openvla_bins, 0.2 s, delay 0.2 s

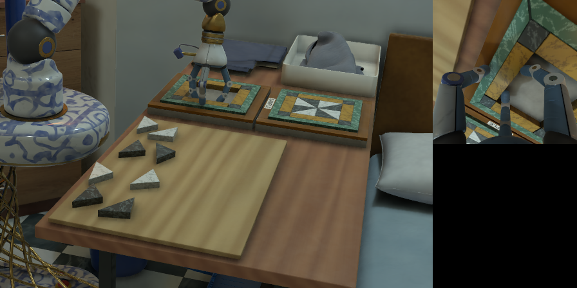R -28 -124 1946, -12 97 22, 21 -19 96, 60, tips 0 -38 146, 32 21 147, -33 21 147. Base. Camera 723, 7 -91 -40

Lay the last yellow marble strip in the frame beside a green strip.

129 123 126 137 129 127 104 128 128 128 128 127 128 128 128 128 128 128 128
